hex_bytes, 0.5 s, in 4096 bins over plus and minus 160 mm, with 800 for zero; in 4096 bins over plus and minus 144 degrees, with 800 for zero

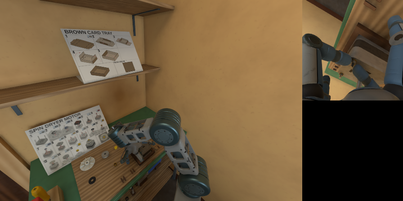R -66 630 426, 37 91 17, -42 0 91, 10, tips 0 -16 129, 97 0 156, 0 13 125, -97 0 156. Base. Camera 728, 0 50 87, 100 0 0

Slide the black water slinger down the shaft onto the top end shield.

7EB8046E280482F80CC5780076B7F091F8007458008B48126DC80073A800800800
